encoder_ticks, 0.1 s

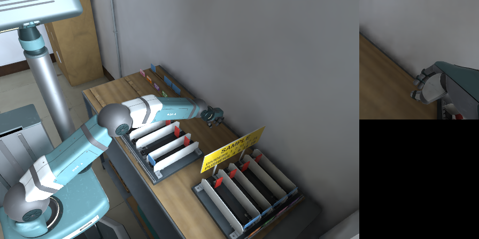R joints -91 54 62 20 2, 35 772 113, -2 13 -99, 2 99 13, 14, tips 15 32 124, 24 62 125, 6 62 125. Torso joints 589. Base. Camera 549 129 948, -54 45 -72, 58 81 7
1017,2659,2751,2276,2070,14,15,32,124,24,62,125,6,62,125,589,0,0,2048

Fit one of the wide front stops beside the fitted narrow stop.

1017,2781,2551,2336,2054,14,15,32,124,24,62,125,6,61,125,589,0,0,2048
